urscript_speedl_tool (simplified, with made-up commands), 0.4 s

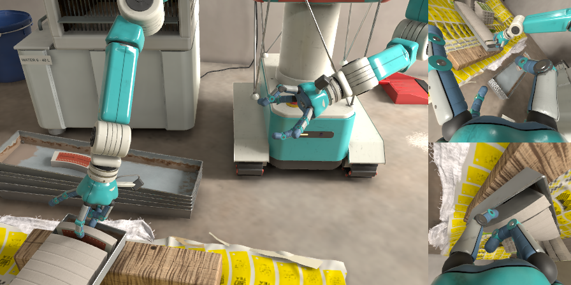R -277 631 624, -31 93 -20, -24 -28 -93, 31, tips 0 -12 127, -17 0 79, 0 32 124, -97 0 108. L 125 431 744, -90 34 -28, -36 -93 2, 71, tips 0 42 123, 96 0 108, 0 -43 123, -96 0 108. Camera 767, 0 55 83, 100 0 0

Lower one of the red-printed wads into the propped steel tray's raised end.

right: speedl(in_tool([-0.008, 0.007, -0.028, 0.00, 0.00, 0.00]), a=5)
right: rq_move(171)
right: set_thumb([0.000, -0.021, 0.001])
right: set_index([0.000, 0.000, 0.000])
right: set_middle([0.000, 0.000, 0.000])
right: set_ring([0.000, 0.000, 0.000])
left: speedl(in_tool([0.000, 0.000, 0.000, 0.00, 0.00, 0.00]), a=5)
left: rq_move(111)
left: set_thumb([0.000, 0.000, 0.000])
left: set_index([0.000, 0.000, 0.000])
left: set_middle([0.000, 0.000, 0.000])
left: set_ring([0.000, 0.000, 0.000])
